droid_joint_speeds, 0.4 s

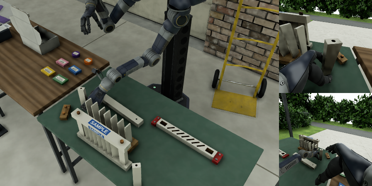R joints 23 48 -22 111 60 -92 24, 478 -57 322, 0 60 -80, 88 37 28, 96, tips 15 -12 123, 21 106 124, 4 106 125, -13 107 122, -28 104 102. L joints -20 34 31 63 -5 -40 41, 701 155 21, 43 -51 -74, -77 -64 0, 45, tips 15 -17 124, 24 -77 126, 7 -77 125, -10 -41 66, -21 -39 60. Torso joints 552. Base. Camera 1039 1205 1109, -41 -60 -69, -82 58 -2

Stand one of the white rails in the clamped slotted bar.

[0.00, 0.00, 0.00, 0.00, 0.00, 0.00, 0.00, 0.00, 0.000, 0.000, 0.000, 0.000, 0.000, 0.000, 0.000, 0.000, 0.000, 0.000, 0.000, 0.000, 0.000, 0.000, 0.000, 0.00, 0.00, 0.00, 0.00, 0.00, 0.00, 0.00, 0.77, 0.000, -0.032, 0.000, 0.000, 0.031, 0.000, 0.000, 0.032, 0.000, 0.000, 0.000, 0.000, 0.000, 0.000, 0.000, 0.000, 0.000, 0.000, 0.000]
